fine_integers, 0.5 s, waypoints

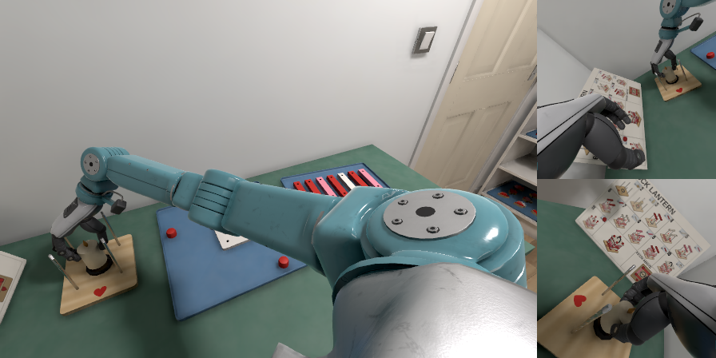R 662 -182 74, -1 0 -100, 52 85 -1, 35, tips 16 22 124, 24 72 125, 6 72 125. L 483 69 225, 0 0 -100, -99 16 0, 50, tips 15 -14 124, 21 -79 125, 4 -79 125. Base. Head -59 37. Camera 120 -74 559, 41 -68 -60, -86 -52 0
66250,-18246,7441,-8527,-30191,96,3484,1556,2189,12395,2358,7162,12523,603,7184,12520,48268,6874,22484,-20395,23881,68,5019,1502,-1424,12403,2092,-7949,12506,372,-7937,12549,0,0,0,-10283,6489

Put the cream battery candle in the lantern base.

66295,-18327,5958,-8657,-30205,82,1997,1652,3602,12139,2268,6405,12368,596,6330,12331,48279,6792,22441,-20394,23882,67,4999,1515,-1398,12403,2089,-7969,12507,375,-7944,12545,-1,-3,-2,-10255,6486
